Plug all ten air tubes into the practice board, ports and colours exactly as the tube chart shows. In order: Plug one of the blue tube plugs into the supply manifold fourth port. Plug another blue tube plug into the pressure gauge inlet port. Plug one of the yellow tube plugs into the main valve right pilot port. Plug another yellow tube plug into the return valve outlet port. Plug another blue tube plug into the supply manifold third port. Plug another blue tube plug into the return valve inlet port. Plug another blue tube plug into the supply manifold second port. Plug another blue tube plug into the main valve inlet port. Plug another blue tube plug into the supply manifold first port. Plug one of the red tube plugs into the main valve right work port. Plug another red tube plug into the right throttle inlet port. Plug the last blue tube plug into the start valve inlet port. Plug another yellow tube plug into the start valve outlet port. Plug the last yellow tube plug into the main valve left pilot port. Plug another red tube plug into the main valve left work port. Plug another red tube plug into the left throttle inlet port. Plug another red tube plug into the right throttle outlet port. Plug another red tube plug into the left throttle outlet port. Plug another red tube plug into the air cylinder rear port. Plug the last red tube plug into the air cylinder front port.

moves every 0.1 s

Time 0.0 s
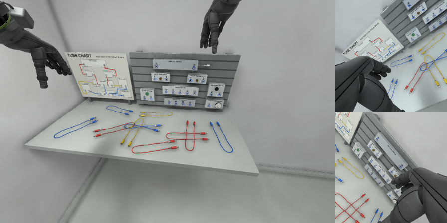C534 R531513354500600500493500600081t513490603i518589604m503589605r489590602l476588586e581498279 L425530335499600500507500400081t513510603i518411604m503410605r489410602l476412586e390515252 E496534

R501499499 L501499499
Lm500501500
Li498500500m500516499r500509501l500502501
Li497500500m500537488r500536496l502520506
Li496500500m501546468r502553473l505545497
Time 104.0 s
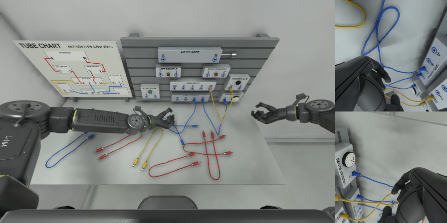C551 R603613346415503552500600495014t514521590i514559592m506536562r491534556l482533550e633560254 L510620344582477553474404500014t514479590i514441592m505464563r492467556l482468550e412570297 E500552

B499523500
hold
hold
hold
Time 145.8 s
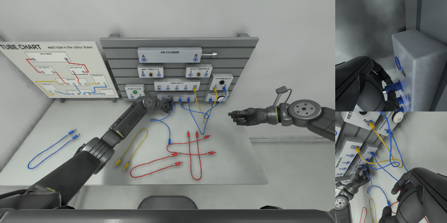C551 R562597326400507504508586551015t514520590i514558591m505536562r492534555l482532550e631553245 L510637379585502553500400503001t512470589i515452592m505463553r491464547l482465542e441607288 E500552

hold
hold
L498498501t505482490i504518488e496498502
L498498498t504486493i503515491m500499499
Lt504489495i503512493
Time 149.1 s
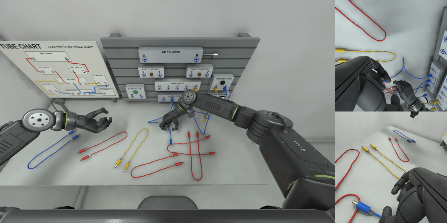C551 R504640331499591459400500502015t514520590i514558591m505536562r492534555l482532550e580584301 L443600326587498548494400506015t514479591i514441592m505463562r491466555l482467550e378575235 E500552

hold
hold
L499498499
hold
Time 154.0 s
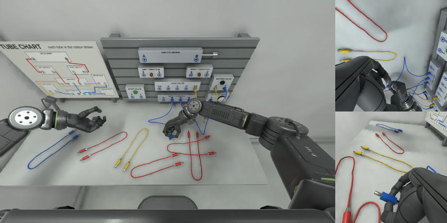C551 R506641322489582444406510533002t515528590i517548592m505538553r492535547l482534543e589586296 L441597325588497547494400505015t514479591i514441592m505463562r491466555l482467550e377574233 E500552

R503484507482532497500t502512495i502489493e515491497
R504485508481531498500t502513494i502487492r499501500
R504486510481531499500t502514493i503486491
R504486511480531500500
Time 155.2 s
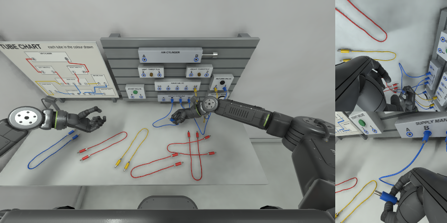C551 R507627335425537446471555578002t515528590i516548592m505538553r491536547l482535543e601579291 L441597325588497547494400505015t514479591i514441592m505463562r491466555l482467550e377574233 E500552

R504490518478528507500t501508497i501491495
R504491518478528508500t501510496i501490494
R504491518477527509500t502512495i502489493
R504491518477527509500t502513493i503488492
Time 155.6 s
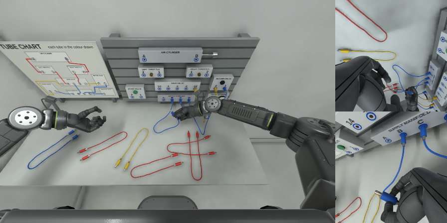C551 R508624342408518465488572568001t515529590i515548592m505538553r491536547l482535543e602579290 L441597325588497547494400505015t514479591i514441592m505463562r491466555l482467550e377574233 E500552

R504491518477527510500t502514493i503486491
R503491519477527510500e502493502
R503492520477526511500e501494502
R503492520477526512500e499494504
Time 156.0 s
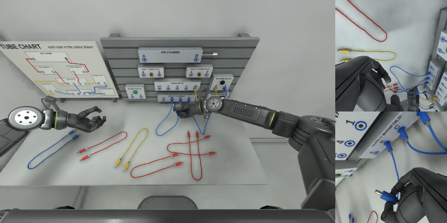C551 R508621349400501491497587549000t515532589i516544590m505538553r491536547l482535543e603577290 L441597325588497547494400505015t514479591i514441592m505463562r491466555l482467550e377574233 E500552

R503493520477525513500e499496503
R503493520477525514500t501511495i502490495e498496504
R503493519477524515500t501511494e497497504
R502493519477523516500t501512494i502490494 L501499499
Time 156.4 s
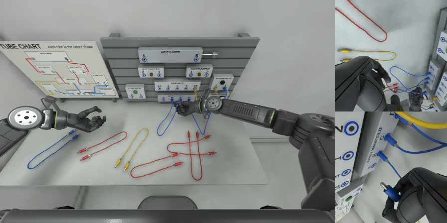C551 R509618357403487520493596526000t515533589i516541590m505538553r491536547l482535543e603576291 L441597325588497547494400505015t514479591i514441592m505463562r491466555l482467550e377574233 E500552

R502493519477523516500t502513493i503488493
R501493520477522517500
R501492526480519515500t502514492i503488492
R502491531484515512500t502515491i503488491
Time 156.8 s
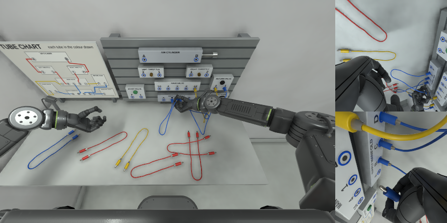C551 R510616365414479546479598505000t515534590i516541591m505538553r491536547l482535543e601575293 L441597325588497547494400505015t514479591i514441592m505463562r491466555l482467550e377574233 E500552

R502492527490509508500
hold
R501498506498502502500
hold
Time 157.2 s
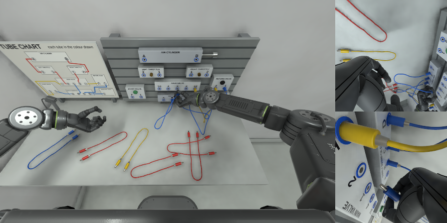C551 R510614371418478552474597500000t515534590i516541591m505538553r491536547l482535543e598576295 L441597325588497547494400505015t514479591i514441592m505463562r491466555l482467550e377574233 E500552

hold
hold
hold
R499499482
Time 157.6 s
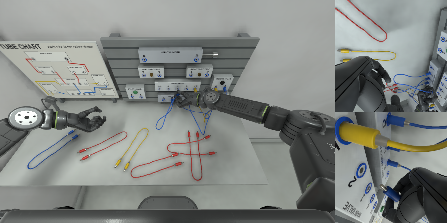C551 R510614371418478552474597500000t515534590i516541591m505538553r491536547l482535543e598576295 L441597325588497547494400505015t514479591i514441592m505463562r491466555l482467550e377574233 E500552

R498500466501499499500
R496501457506495495500
R495502459512490491500
R494503466517485488500
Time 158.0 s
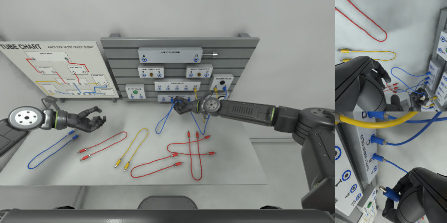C551 R508615359414479546479598506000t515534590i516541591m505538553r491536547l482535543e603572293 L441597325588497547494400505015t514479591i514441592m505463562r491466555l482467550e377574233 E500552

R494504473520482486500
R494504477521481485500
R494504479522480485500t502513492i503489492
R494504481522480485500t502514491i503488491
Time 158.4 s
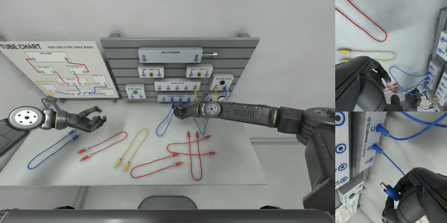C551 R506617351404486522492596526000t515534590i516541591m505538553r491536547l482535543e604570292 L441597325588497547494400505015t514479591i514441592m505463562r491466555l482467550e377574233 E500552

R494505481522479486500t502515491
R493505482522479487500e498503501
R493506482522478487500
R492506483522478488500i503487490
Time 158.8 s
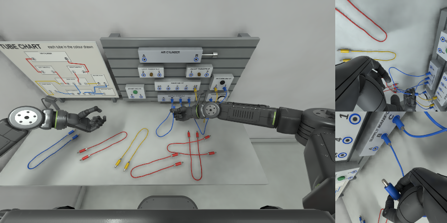C551 R504619345400499497497588548000t515534590i516541591m505538553r491536547l482535543e604571292 L441597325588497547494400505015t514479591i514441592m505463562r491466555l482467550e377574233 E500552

R492506484522478488500
R492507484522478489500
R492507484522477490500
R492508484522477491500
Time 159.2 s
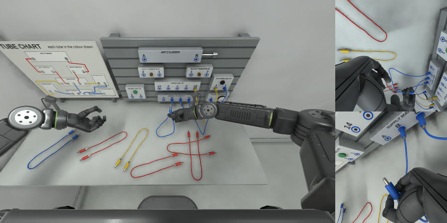C551 R501622339405515473493574567000t515534590i516541591m505538553r491536547l482535543e602573293 L441597325588497547494400505015t514479591i514441592m505463562r491466555l482467550e377574233 E500552

R491507485521477491500
R491509486521476491500
R491508487521476492500
R491510488521476493500
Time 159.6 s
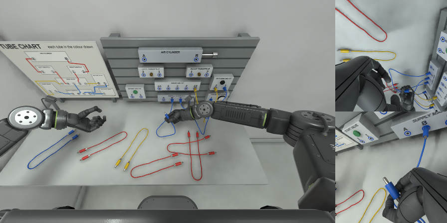C551 R498625334417532455479558579000t515534590i516541591m505538553r491536547l482535543e600576294 L441597325588497547494400505015t514479591i514441592m505463562r491466555l482467550e377574233 E500552

R491510488521476493500
R491510488521475494500
R491510489521475494500e485505508
R491511489521475495500e485505508
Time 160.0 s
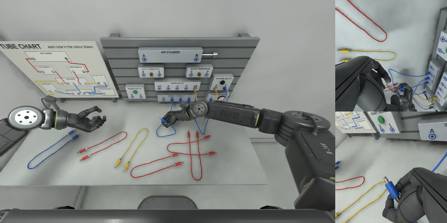C551 R496629330434549443460541582000t515534590i516541591m505538553r491536547l482535543e596578295 L441597325588497547494400505015t514479591i514441592m505463562r491466555l482467550e377574233 E500552

R491512490520474495500e484505508
R492512491520474496500e484506507
R492512491520474497500
R493513491520474498500
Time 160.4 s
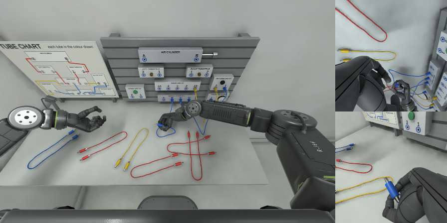C551 R494634327453565440438525575000t515534590i516541591m505538553r491536547l482535543e591580298 L441597325588497547494400505015t514479591i514441592m505463562r491466555l482467550e377574233 E500552

R493514491520473498500
R493514491519473498500
R494514492519473499500
R494514493519473500500
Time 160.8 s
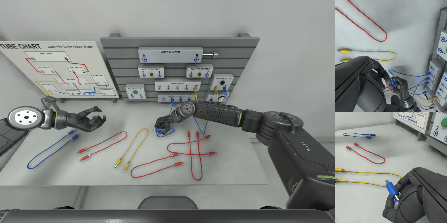C551 R492639325472578444418512557000t515534590i516541591m505538553r491536547l482535543e585583299 L441597325588497547494400505015t514479591i514441592m505463562r491466555l482467550e377574233 E500552

R495515494519473501500
R495518494518472501500
R496521494517473501500e481508503
R496523495513481501500
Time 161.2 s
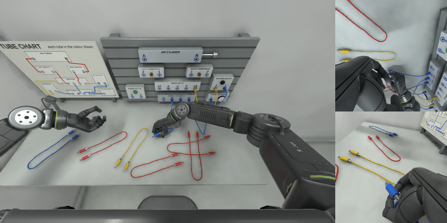C551 R491646324487588454405502531000t515534590i516541591m505538553r491536547l482535543e580586300 L441597325588497547494400505015t514479591i514441592m505463562r491466555l482467550e377574233 E500552

R498523497
R499517498503496500500
hold
hold
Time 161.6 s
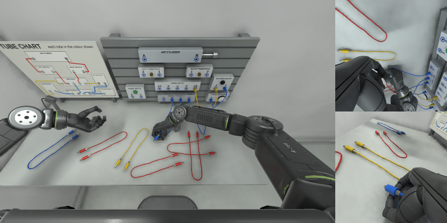C551 R490651323489590457403500525000t515534590i516541591m505538553r491536547l482535543e577589299 L441597325588497547494400505015t514479591i514441592m505463562r491466555l482467550e377574233 E500552

hold
hold
hold
Rt501507495i501495495m500500502r500500501l500500501
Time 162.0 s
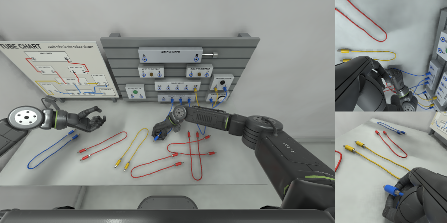C551 R490651323489590457403501525000t515534590i516541591m505538553r491536547l482535543e576589299 L441597325588497547494400505015t514479591i514441592m505463562r491466555l482467550e377574233 E500552

Rt499493500i499510500m500500504r500498505l501499505
Rt499484501i498521501m500500507r500497506l500499504
Rt498482502i497520502m500500505r500498506l501499505
Rt499487500i497513500m500500505l500499503
